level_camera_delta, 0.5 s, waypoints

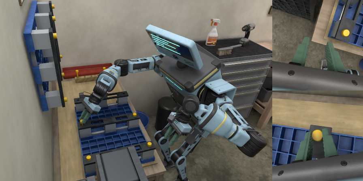R -260 829 909, -48 79 -38, -62 0 78, 20. L 194 745 703, -34 93 -15, -39 0 92, 33. Base. Camera 974, 3 56 83, 100 -5 0

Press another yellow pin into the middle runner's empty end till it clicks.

R500539503503501498480 L500500500 B500500500
